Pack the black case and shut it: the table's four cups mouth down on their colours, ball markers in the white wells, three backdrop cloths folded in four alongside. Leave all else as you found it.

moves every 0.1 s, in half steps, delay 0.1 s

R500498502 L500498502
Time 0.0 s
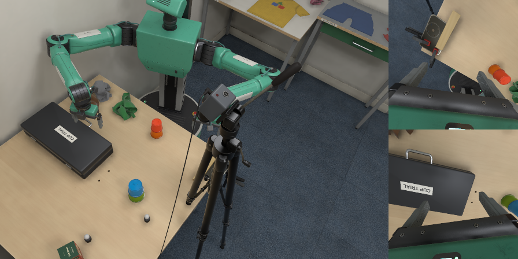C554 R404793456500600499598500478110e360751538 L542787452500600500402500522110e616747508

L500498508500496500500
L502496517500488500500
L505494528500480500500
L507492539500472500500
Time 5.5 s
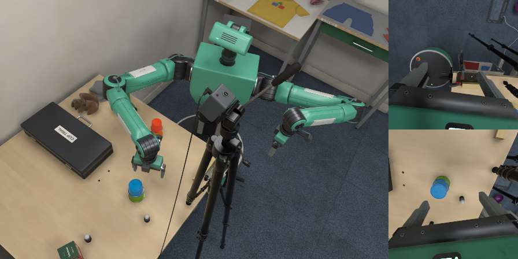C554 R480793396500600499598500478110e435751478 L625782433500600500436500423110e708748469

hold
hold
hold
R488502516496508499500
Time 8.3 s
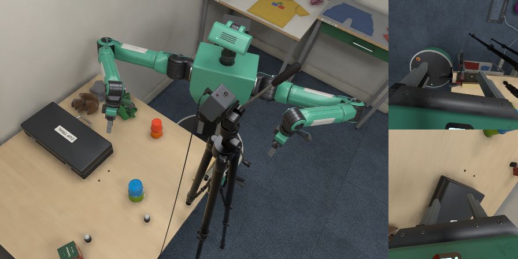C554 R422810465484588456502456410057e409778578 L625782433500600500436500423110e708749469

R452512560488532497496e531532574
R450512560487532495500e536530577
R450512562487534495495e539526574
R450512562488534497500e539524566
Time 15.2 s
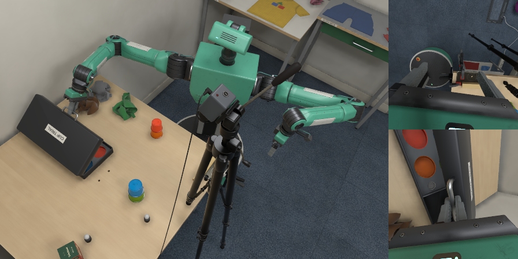C554 R375802477467581452453442433010e414785589 L625782433500600500436500423110e708748468

hold
hold
R493492488500500502500
R487482478501500502500
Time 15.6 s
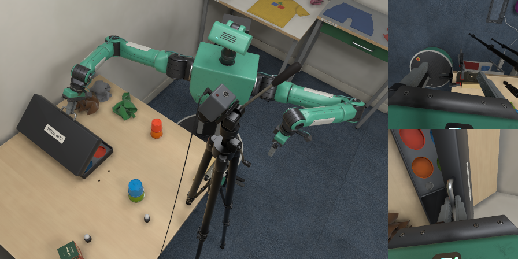C554 R374801476467581452453442434010e414785588 L625782433500600500436500423110e708748468

R481474470502500500500
R478472466
R475470461502500499500
R471470458
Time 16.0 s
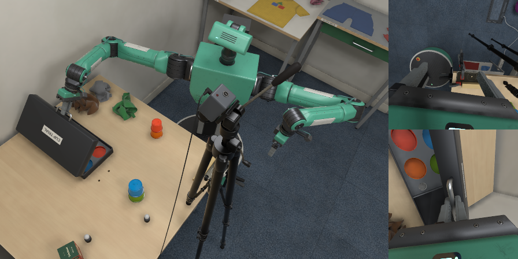C554 R370795469468582453453443433010e410781580 L625782433500600500436500423110e708748468

R470470455502500499500
R469472453
R469476453502500500500
R469478453502500500500
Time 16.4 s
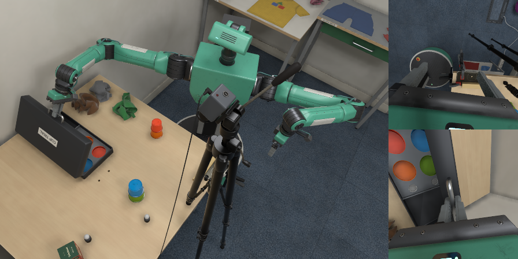C554 R363789460469584455452445432010e406775568 L625783433500600500436500423110e708748468

R469482453502500499500
R467484450
R467486450502498500500
R467488450502498500500
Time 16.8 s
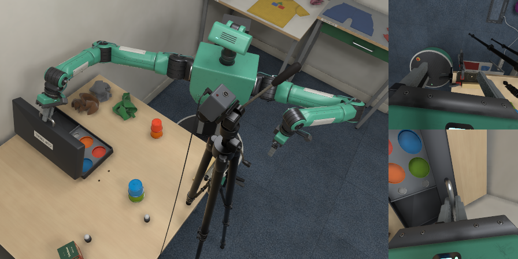C554 R357785450470585457451447431010e405770556 L625782433500600500436500423110e708748468

R470492453502498500500
R473494458e499474446
R476496463500500500500
R478498466
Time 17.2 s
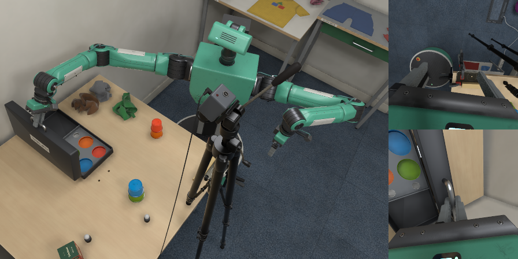C554 R350784441470586458450449430010e404766545 L625782433500600500436500423110e708748469

R481500470502498500500
R484500475
R491498485500498500500
hold
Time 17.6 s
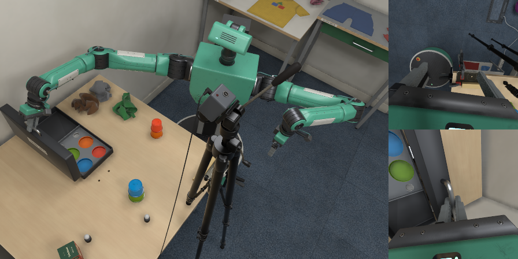C554 R347785436471586459450450429010e405763538 L625783433500600500436500423110e708748469

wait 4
R504496501
hold
hold
hold
R502494499
R501494496500496500500
R500496494
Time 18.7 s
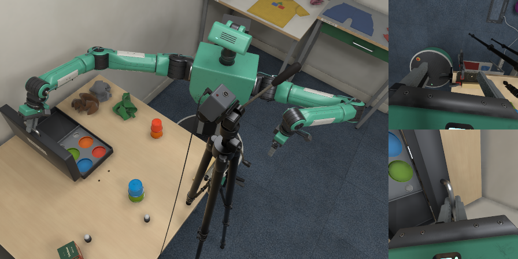C554 R347785436471586459450450429010e405763537 L625782433500600500436500423110e708748469

R500496494498498501500
R500496494
R498496491
R498496491
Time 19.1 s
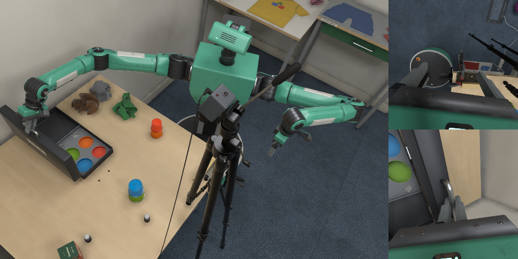C554 R346785434471586459450449430010e405763535 L625782433500600500436500423110e708748469

R498496491498498501500
R498496491
R505496503500498500500
R509494506500498500500
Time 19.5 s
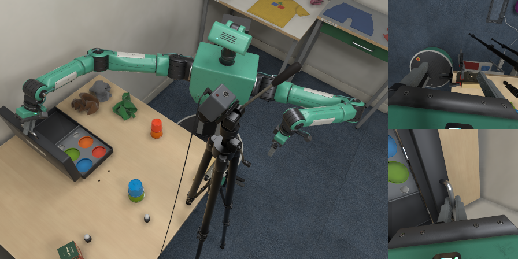C554 R344785433471586458450449430010e405763534 L625782433500600500436500423110e708748469

hold
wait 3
R504496499500498502500
R503496495
R500496492499496504500
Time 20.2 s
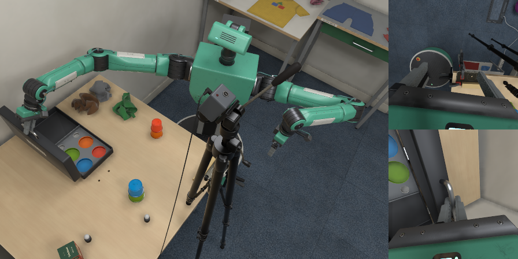C554 R345785433471586458451449430010e405763534 L625782433500600500436500423110e708748469

R499496489
R500498492
R500498492
R500498492
